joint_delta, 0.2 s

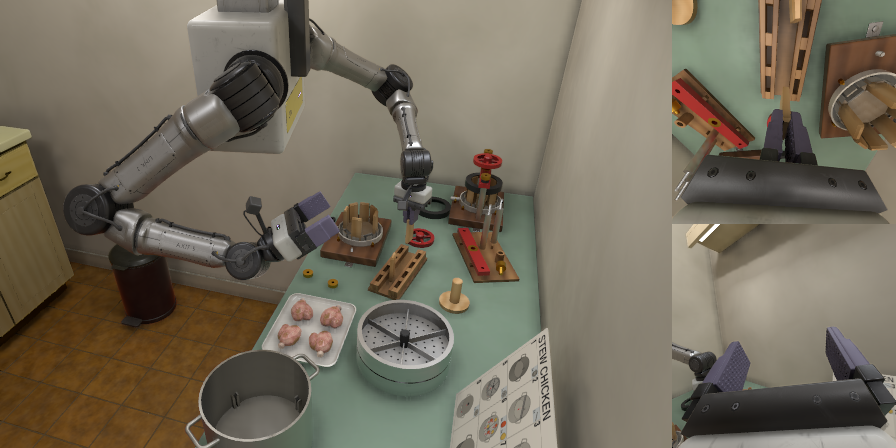R joints -59 10 25 139 -8 44 35, 199 -324 1257, 82 28 49, 28 -96 9, 94. L joints 58 35 -101 107 55 -72 -37, 391 127 980, 1 0 -100, -88 47 -1, 8. Torso joints 667. Base. Camera 308 -1129 1757, -9 84 -54, 99 11 0

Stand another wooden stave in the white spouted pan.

L521542484596497472472492 B500500500
